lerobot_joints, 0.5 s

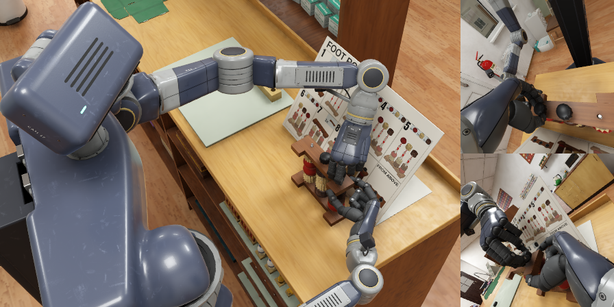R joints 39 17 -51 71 110 -52 -11, 512 1 996, -13 99 0, 99 13 0, 33, tips 15 13 124, 15 78 125, 6 45 63, -10 43 56, -22 42 51. L joints 7 76 -73 40 104 -101 -105, 520 29 1022, 0 0 -100, 77 64 0, 22, tips 15 -28 124, 24 -65 125, 6 -65 125, -10 -43 56, -22 -41 51. Torso joints 679. Base. Camera 90 -535 1972, 18 60 -78, 91 -40 -10
{"right_j1.pos": 39.0, "right_j2.pos": 16.6, "right_j3.pos": -50.8, "right_j4.pos": 70.5, "right_j5.pos": 109.6, "right_j6.pos": -52.1, "right_j7.pos": -10.8, "right_grip.pos": 34, "right_thumb_x.pos": 14.8, "right_thumb_y.pos": 13.1, "right_thumb_z.pos": 124.3, "right_index_x.pos": 14.9, "right_index_y.pos": 77.6, "right_index_z.pos": 125.1, "right_middle_x.pos": 6.2, "right_middle_y.pos": 44.7, "right_middle_z.pos": 62.6, "right_ring_x.pos": -9.9, "right_ring_y.pos": 42.9, "right_ring_z.pos": 55.9, "right_little_x.pos": -21.8, "right_little_y.pos": 41.7, "right_little_z.pos": 50.8, "left_j1.pos": 6.6, "left_j2.pos": 76.4, "left_j3.pos": -73.4, "left_j4.pos": 40.0, "left_j5.pos": 104.0, "left_j6.pos": -100.9, "left_j7.pos": -105.4, "left_grip.pos": 23, "left_thumb_x.pos": 15.1, "left_thumb_y.pos": -27.9, "left_thumb_z.pos": 123.8, "left_index_x.pos": 23.8, "left_index_y.pos": -65.5, "left_index_z.pos": 125.0, "left_middle_x.pos": 5.8, "left_middle_y.pos": -65.3, "left_middle_z.pos": 124.6, "left_ring_x.pos": -10.1, "left_ring_y.pos": -43.4, "left_ring_z.pos": 55.7, "left_little_x.pos": -21.8, "left_little_y.pos": -41.4, "left_little_z.pos": 50.7, "t1.pos": 679.3, "forward.pos": 0.0, "left.pos": 0.0, "turn_left.pos": 0.0}

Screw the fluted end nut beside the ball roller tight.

{"right_j1.pos": 38.9, "right_j2.pos": 16.6, "right_j3.pos": -50.8, "right_j4.pos": 70.6, "right_j5.pos": 109.6, "right_j6.pos": -52.2, "right_j7.pos": -10.9, "right_grip.pos": 19, "right_thumb_x.pos": 15.5, "right_thumb_y.pos": 44.0, "right_thumb_z.pos": 117.3, "right_index_x.pos": 18.5, "right_index_y.pos": 48.0, "right_index_z.pos": 117.3, "right_middle_x.pos": 6.2, "right_middle_y.pos": 44.8, "right_middle_z.pos": 62.6, "right_ring_x.pos": -10.1, "right_ring_y.pos": 43.1, "right_ring_z.pos": 55.8, "right_little_x.pos": -21.4, "right_little_y.pos": 41.5, "right_little_z.pos": 51.3, "left_j1.pos": 4.5, "left_j2.pos": 77.4, "left_j3.pos": -74.5, "left_j4.pos": 36.9, "left_j5.pos": 104.5, "left_j6.pos": -103.1, "left_j7.pos": -109.7, "left_grip.pos": 29, "left_thumb_x.pos": 15.0, "left_thumb_y.pos": -24.5, "left_thumb_z.pos": 124.2, "left_index_x.pos": 24.0, "left_index_y.pos": -69.1, "left_index_z.pos": 125.1, "left_middle_x.pos": 5.8, "left_middle_y.pos": -68.7, "left_middle_z.pos": 125.1, "left_ring_x.pos": -10.4, "left_ring_y.pos": -42.8, "left_ring_z.pos": 55.6, "left_little_x.pos": -21.3, "left_little_y.pos": -41.2, "left_little_z.pos": 51.1, "t1.pos": 679.0, "forward.pos": 0.0, "left.pos": 0.0, "turn_left.pos": 0.0}
